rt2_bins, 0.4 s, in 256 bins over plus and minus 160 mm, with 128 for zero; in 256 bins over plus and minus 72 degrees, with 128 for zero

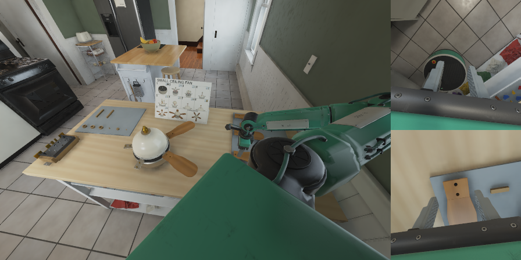R 226 -554 75, 0 0 -100, 50 -87 0, 65. L 245 555 299, 0 1 -100, 94 -35 0, 42. Base. Head -47 45. Camera 106 -60 676, 48 -52 -71, -73 -68 0

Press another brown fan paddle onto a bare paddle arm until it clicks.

0 128 127 119 128 128 128 105 128 128 128 128 128 128 158 128 128 128 128 128
